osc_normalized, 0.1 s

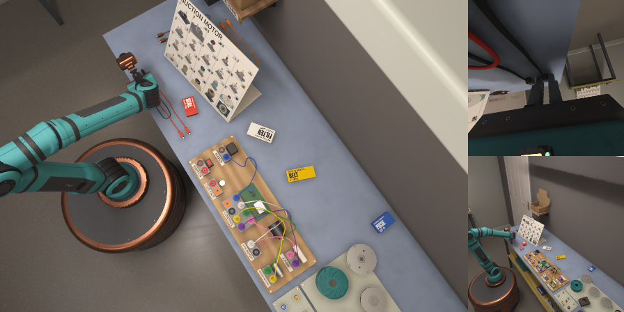R 477 99 15, 31 72 -62, -92 40 0, 11. Base. Camera 184 -614 1268, 19 14 -97, 57 -82 -1

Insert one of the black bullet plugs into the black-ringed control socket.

[0.002, -0.005, 0.078, -0.020, 0.014, 0.021, 1.00, 0.000, 0.000, 0.000]
